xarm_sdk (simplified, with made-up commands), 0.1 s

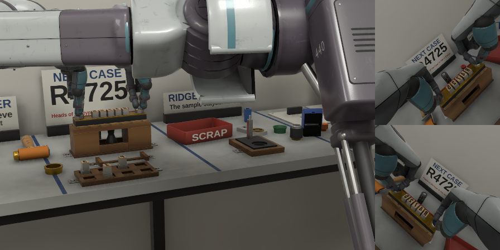R 678 294 927, 3 4 -100, 91 41 4, 0, tips 15 49 150, 27 69 153, 9 55 78. L 639 460 926, 6 1 -100, -100 0 -6, 0, tips 23 -48 151, 26 -69 153, 8 -56 79. Base. Camera -849 399 1240, 96 -15 -24, -16 -99 -1
right.set_servo_cartesian([678.2, 294.4, 926.6, 177.4, -1.1, 114.3])
right.set_gripper_position(0)
right.move_thumb(15.0, 49.2, 150.1)
right.move_index(26.9, 68.8, 153.3)
right.move_middle(8.8, 55.4, 78.3)
left.set_servo_cartesian([639.0, 460.4, 925.8, -176.7, 0.4, -89.8])
left.set_gripper_position(0)
left.move_thumb(22.8, -47.8, 150.5)
left.move_index(25.9, -69.4, 153.0)
left.move_middle(8.5, -55.7, 78.8)
base.move(0.0, 0.0, 0.0)

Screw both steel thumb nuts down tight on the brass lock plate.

right.set_servo_cartesian([675.0, 287.2, 911.6, 179.0, -0.3, 97.2])
right.move_thumb(25.0, 74.3, 138.9)
right.move_index(29.7, 42.2, 140.0)
right.move_middle(8.8, 55.5, 78.2)
left.set_servo_cartesian([634.3, 455.3, 911.7, -178.1, -0.1, -106.8])
left.set_gripper_position(4)
left.move_thumb(25.5, -70.7, 140.4)
left.move_index(29.5, -43.3, 140.0)
left.move_middle(8.5, -55.8, 78.7)
base.move(0.0, 0.1, 0.0)
